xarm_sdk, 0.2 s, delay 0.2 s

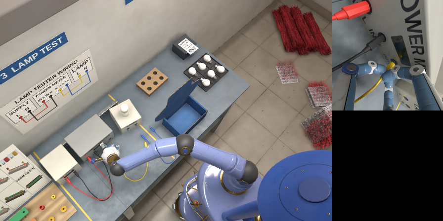R 567 491 41, 71 -3 -70, 49 -70 52, 3, tips 0 -12 132, -2 -1 121, -11 9 132. Base. Camera 68 539 1437, 33 -29 -90, -54 -84 7
arm.set_servo_cartesian([567.2, 490.9, 40.9, 143.6, -29.1, 54.5])
arm.set_gripper_position(17)
arm.move_thumb(0.0, -12.0, 131.9)
arm.move_index(-2.3, -1.0, 121.2)
arm.move_middle(-10.6, 8.6, 132.4)
base.move(0.0, 0.0, 0.0)

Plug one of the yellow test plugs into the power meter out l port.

arm.set_servo_cartesian([567.5, 490.6, 40.6, 142.5, -30.3, 55.8])
arm.set_gripper_position(34)
arm.move_thumb(0.0, -14.4, 131.5)
arm.move_index(12.0, 6.9, 131.2)
arm.move_middle(-10.9, 6.2, 130.5)
base.move(0.1, 0.1, 0.0)
